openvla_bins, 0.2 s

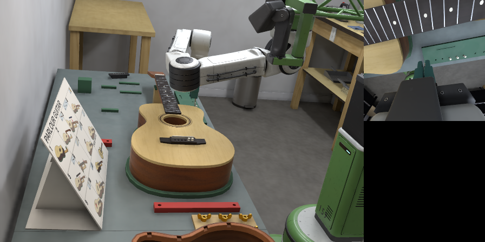R 48 -106 1773, -12 90 42, -16 -43 89, 7. Base. Camera 1624, 12 -90 -41

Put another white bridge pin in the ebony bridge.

118 129 85 128 128 128 0 128 128 128
